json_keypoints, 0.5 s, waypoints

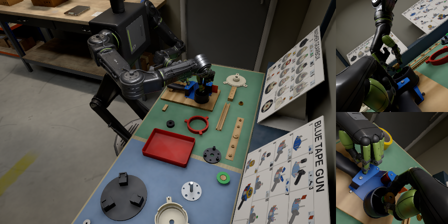R 477 -70 102, 0 -2 -100, -5 100 -2, 18, tips 14 30 124, 24 62 126, 7 64 125, -9 40 59, -21 40 54. L 394 -37 80, 64 -19 -75, -72 20 -66, 0, tips 21 -44 80, 18 -45 123, 6 -44 74, -10 -40 66, -22 -38 60. Base. Camera 711 -921 799, -33 63 -70, 92 40 -7
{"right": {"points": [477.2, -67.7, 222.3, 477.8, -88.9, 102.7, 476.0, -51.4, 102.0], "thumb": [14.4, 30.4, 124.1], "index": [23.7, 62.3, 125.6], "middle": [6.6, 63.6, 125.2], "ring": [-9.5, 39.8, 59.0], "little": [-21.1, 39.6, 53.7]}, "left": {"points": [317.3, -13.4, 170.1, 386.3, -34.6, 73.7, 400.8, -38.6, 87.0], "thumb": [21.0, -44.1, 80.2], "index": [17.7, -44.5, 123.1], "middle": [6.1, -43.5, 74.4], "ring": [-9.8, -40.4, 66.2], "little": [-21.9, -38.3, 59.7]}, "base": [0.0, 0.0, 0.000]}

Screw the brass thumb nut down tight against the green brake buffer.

{"right": {"points": [478.6, -69.0, 221.4, 471.3, -79.3, 101.6, 485.8, -61.8, 101.3], "thumb": [16.4, 42.7, 120.5], "index": [22.6, 55.0, 123.4], "middle": [6.2, 57.5, 122.8], "ring": [-10.4, 41.5, 56.6], "little": [-21.0, 40.4, 52.0]}, "left": {"points": [318.6, -14.2, 162.7, 386.1, -34.4, 65.1, 400.8, -38.5, 78.1], "thumb": [21.6, -44.2, 80.9], "index": [20.6, -33.0, 117.4], "middle": [6.2, -43.5, 74.8], "ring": [-9.5, -40.2, 66.7], "little": [-21.8, -38.5, 60.3]}, "base": [0.1, 0.0, 0.000]}
